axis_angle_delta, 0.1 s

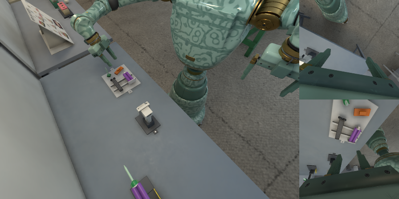R 461 -310 193, -12 44 -89, -95 -30 -2, 46. L 338 334 338, 0 0 -100, 0 100 0, 110. Base. Camera 773 239 736, -37 -36 -85, -61 79 -7

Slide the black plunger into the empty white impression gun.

right position: 1.2 -2.3 -2.4; rotation: 0.07 0.05 -1.00 21.9
left position: 0.0 0.0 0.0
base: 0.0 0.0 0.0
